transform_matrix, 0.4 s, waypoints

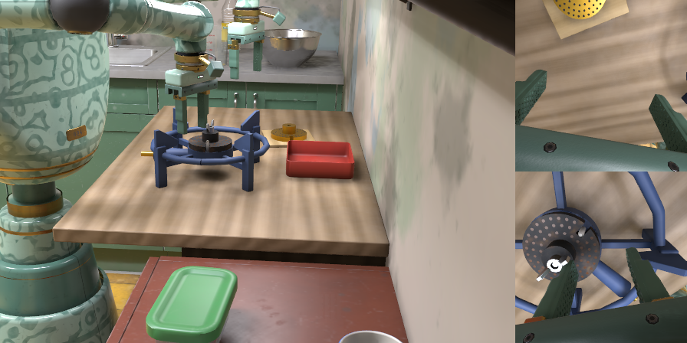R 389 94 123, -1 1 -100, -15 -99 -1, 52. L 344 413 186, 0 1 -100, 0 -100 -1, 110. Base. Camera 1098 -969 473, -43 84 -34, 88 47 2
right matrix: 0.988 -0.153 -0.006 0.389 -0.153 -0.988 0.009 0.094 -0.007 -0.008 -1.000 0.123; gripper: 0.052
left matrix: 1.000 0.001 -0.001 0.344 0.001 -1.000 0.008 0.413 -0.001 -0.008 -1.000 0.186; gripper: 0.110
base: 0.000 0.000 0.000

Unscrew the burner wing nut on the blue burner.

right matrix: 0.953 -0.302 -0.006 0.417 -0.302 -0.953 0.005 0.113 -0.007 -0.003 -1.000 0.123
left matrix: 1.000 0.001 0.000 0.344 0.001 -1.000 0.001 0.413 0.000 -0.001 -1.000 0.186
